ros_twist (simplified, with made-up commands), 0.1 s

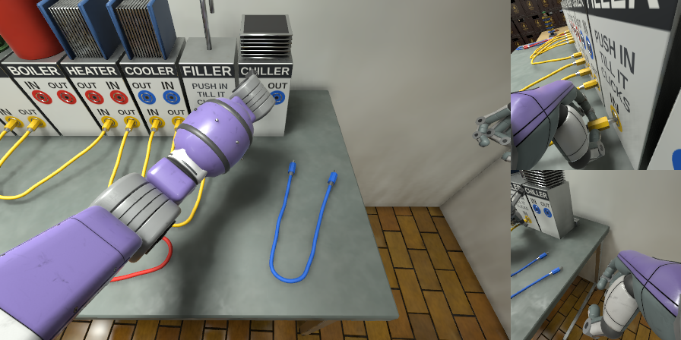R 417 -401 192, -26 41 -87, 96 17 -21, 16, tips 17 25 106, 17 69 108, 6 43 74, -10 40 66. L 627 110 42, 38 0 -93, -1 -100 0, 3, tips 16 -34 105, 19 -59 109, 6 -46 62, -10 -44 55. Base. Head 0 52. Camera 142 0 501, 62 0 -79, 0 -100 0

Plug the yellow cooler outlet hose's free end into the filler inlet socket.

right_twist: {linear: {x: 0.000, y: 0.000, z: 0.000}, angular: {x: 0.00, y: 0.00, z: 0.00}}
right_gripper: {position: 0.016}
right_thumb: {thumb_x: 0.000, thumb_y: 0.000, thumb_z: 0.000}
right_index: {index_x: 0.000, index_y: 0.000, index_z: 0.000}
right_middle: {middle_x: 0.000, middle_y: 0.000, middle_z: 0.000}
right_ring: {ring_x: 0.000, ring_y: 0.000, ring_z: 0.000}
left_twist: {linear: {x: 0.000, y: 0.000, z: 0.000}, angular: {x: 0.00, y: 0.00, z: 0.00}}
left_gripper: {position: 0.000}
left_thumb: {thumb_x: 0.002, thumb_y: -0.026, thumb_z: -0.016}
left_index: {index_x: 0.008, index_y: 0.020, index_z: -0.020}
left_middle: {middle_x: 0.000, middle_y: 0.000, middle_z: 0.000}
left_ring: {ring_x: 0.000, ring_y: 0.000, ring_z: 0.000}
cmd_vel: {linear: {x: 0.000, y: 0.000}, angular: {z: 0.00}}
head: {pan: 0.00, tilt: 0.00}
